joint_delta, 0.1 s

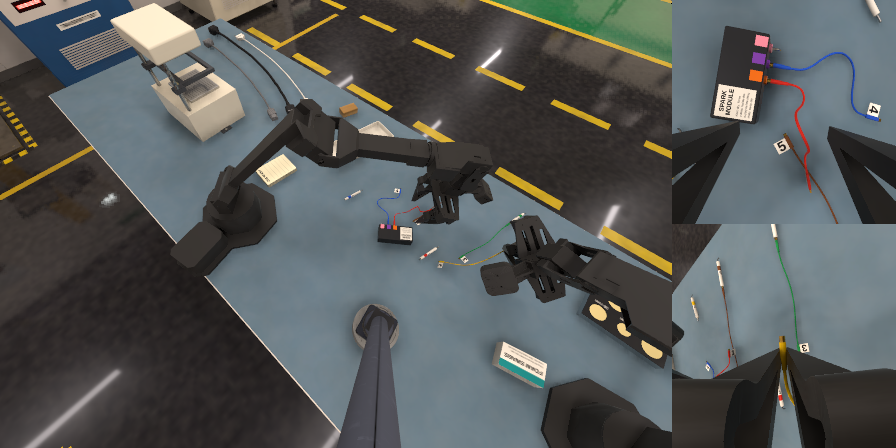R joints 67 -8 122 -28 45 -59, 268 -153 136, 46 24 -86, -49 -73 -47, 4. L joints 61 44 53 -1 101 4, 304 47 73, -13 27 -95, 84 54 4, 64. Camera -106 35 649, 40 26 -88, 54 -84 0

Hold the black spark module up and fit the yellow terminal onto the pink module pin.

R500500500500500500496 L538508504507533478500
